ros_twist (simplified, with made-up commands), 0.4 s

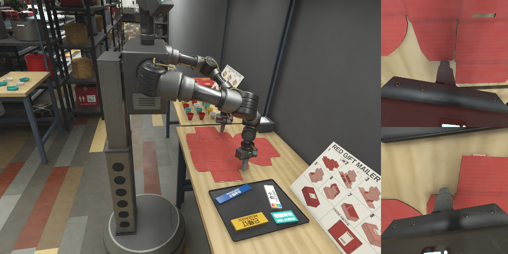R 554 -179 13, 1 -13 -99, -96 -28 3, 0. L 541 238 13, 0 13 -99, -97 23 3, 0. Base. Camera 76 -1100 787, 15 86 -48, 99 -14 6

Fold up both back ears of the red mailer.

right_twist: {linear: {x: 0.000, y: -0.001, z: 0.024}, angular: {x: 0.00, y: 0.00, z: 0.00}}
right_gripper: {position: 0.000}
left_twist: {linear: {x: 0.000, y: -0.006, z: 0.025}, angular: {x: 0.00, y: 0.00, z: 0.00}}
left_gripper: {position: 0.000}
cmd_vel: {linear: {x: 0.000, y: 0.000}, angular: {z: 0.000}}
